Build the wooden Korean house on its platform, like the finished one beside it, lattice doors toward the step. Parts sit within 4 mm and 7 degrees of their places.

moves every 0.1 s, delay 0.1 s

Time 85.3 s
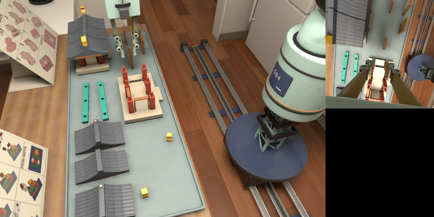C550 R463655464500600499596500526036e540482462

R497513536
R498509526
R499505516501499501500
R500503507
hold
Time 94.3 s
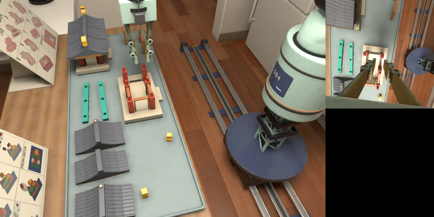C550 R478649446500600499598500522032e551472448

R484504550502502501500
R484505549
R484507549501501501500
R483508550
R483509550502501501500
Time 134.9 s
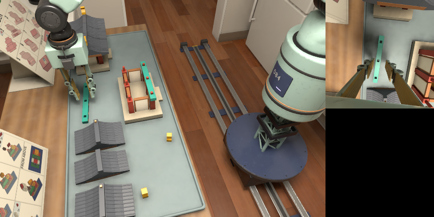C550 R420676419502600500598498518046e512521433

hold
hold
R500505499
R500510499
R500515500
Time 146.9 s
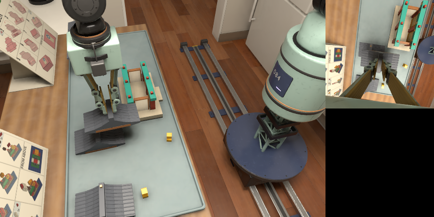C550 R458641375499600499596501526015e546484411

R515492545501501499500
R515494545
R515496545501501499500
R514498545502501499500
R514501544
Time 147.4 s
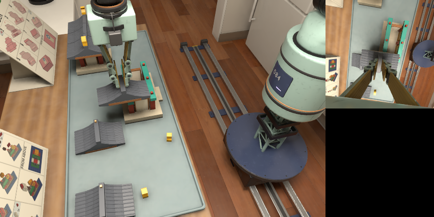C550 R466637399499600498597502525015e552474425

R514502543501501498500
R513503540501501499500
R511504534501501499500
R509505523
R505508515
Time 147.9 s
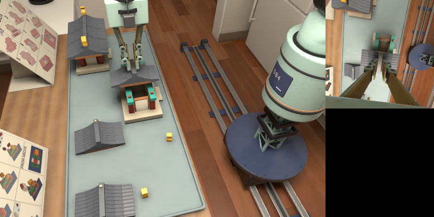C550 R473638421499600498597501523015e555470437

R502510506
R500510502
R500506500
hold
hold
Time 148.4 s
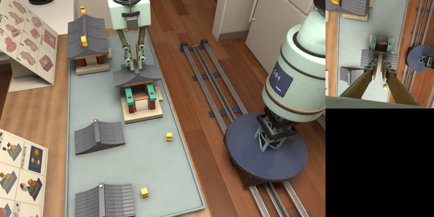C550 R475643425500600500597500523015e553471438

hold
R500501500
R500502500500501500500
R500504500
R500505500
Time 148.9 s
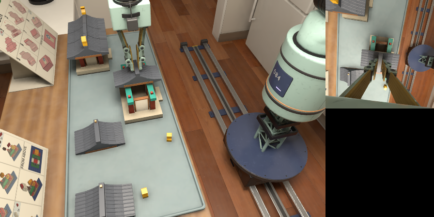C550 R475644425500600500597500522015e553471438

R500505500
R500505500
R500503500
hold
R500500500
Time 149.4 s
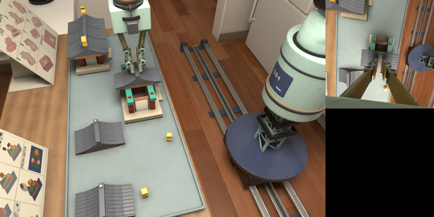C550 R475646425500600500597500522015e551473438

hold
hold
R500501500500500500520
hold
hold
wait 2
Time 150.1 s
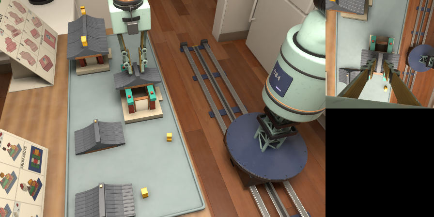C550 R474647425500600500597500522035e551473438

hold
R500494500
R500483500
R498478496
R494483490
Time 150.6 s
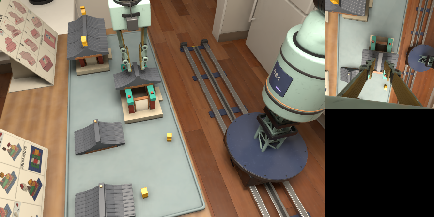C550 R474640425500600500597500522036e554470438

R488491481
R481496471500499500500
R477502465
R475509463500499500500
R476515463500499500504
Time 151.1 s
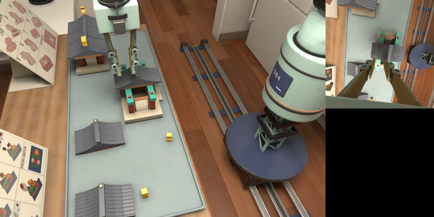C550 R466639412501600500597499523036e551473432

R476521462
R475526462499499502500
R476529463
R476530463499499502500
R475531463
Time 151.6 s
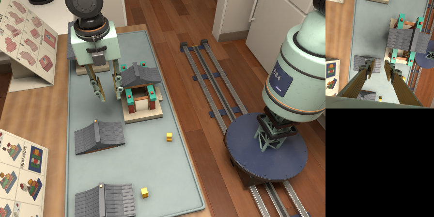C550 R452653389501600501597498525040e536492416

R477529465498499502500
R480525469498499502500
R484519476
R489512484499499502500
R494505492
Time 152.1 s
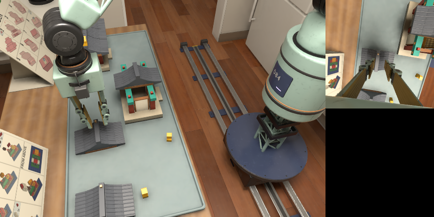C550 R443664375502600501597498526040e528505407

hold
R500500500
R500500500
hold
R500503500
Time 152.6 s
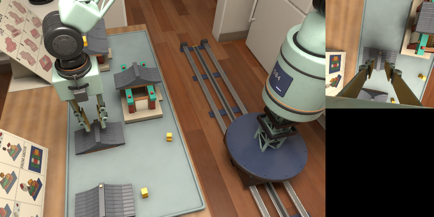C550 R441665374500600500596500526040e528507406

R500508500
R500513500
R499516500
R500514500
R500511500
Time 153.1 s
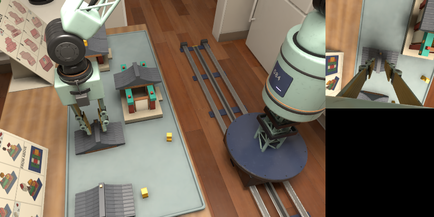C550 R441670374500600500596500526040e526509406

R500506500
hold
R500500500
R500499500500500500469
hold
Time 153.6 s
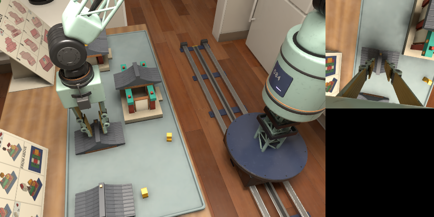C550 R441673374500600500596500526040e525511405

hold
hold
hold
hold
R500498500
R500486500
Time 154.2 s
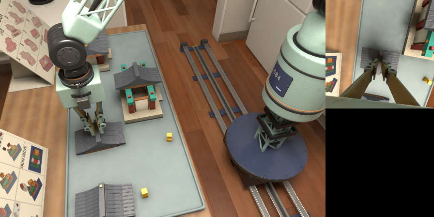C550 R441673374500600500596500526015e525511405

R500471500
R501457500
R501452501
R503449507
R505449516
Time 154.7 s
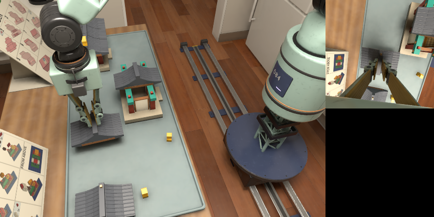C550 R442657374500600500596500526015e531502407

R510454528
R514460537
R515468541500501499500
R516472541
R516476542
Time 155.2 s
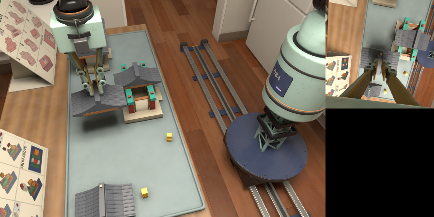C550 R447634389498600499597502526015e542484419

R516479542
R515483543501501499500
R516486543
R516489542501501498500
R515491542
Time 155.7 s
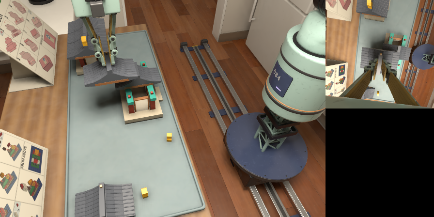C550 R455623411499600499597502525015e552472433

R515495542
R516497542501501499500
R515500542
R515503541
R514506537
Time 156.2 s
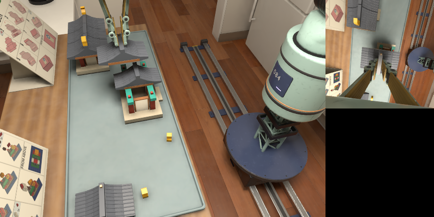C550 R463621434499600498597501523015e559466445

R512509531502501499500
R508514522
R505519514
R503525507
R501530502
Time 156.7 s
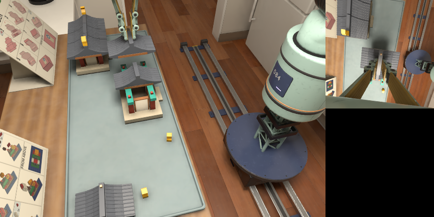C550 R469629449500600500597500523015e557467452

R500530499
R500528499
R500518500
R500510500
R500504500
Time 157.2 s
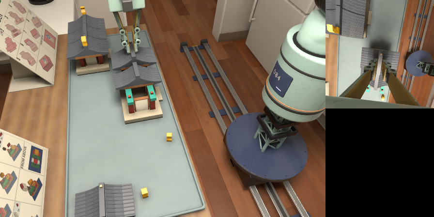C550 R469642449501600500597499523015e551472451

hold
hold
hold
hold
R501500498
R501501496
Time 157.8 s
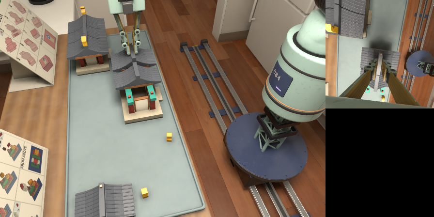C550 R469643449500600500597500523015e550473451

R500503496
R500503499
R500504500
R500503500
R500504500
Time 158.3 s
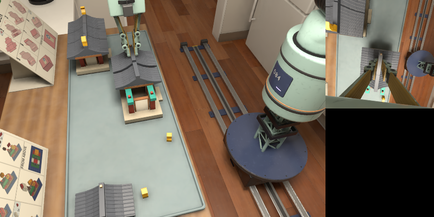C550 R469645448500600500597500523015e549473450

R501504500
hold
R500500500
hold
hold
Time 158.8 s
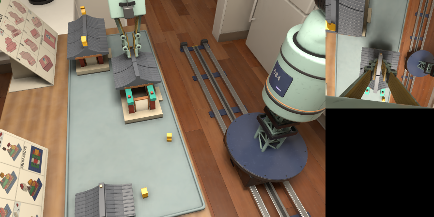C550 R469646448500600500597500523015e548474450

R500500500500500500520
hold
hold
hold
hold
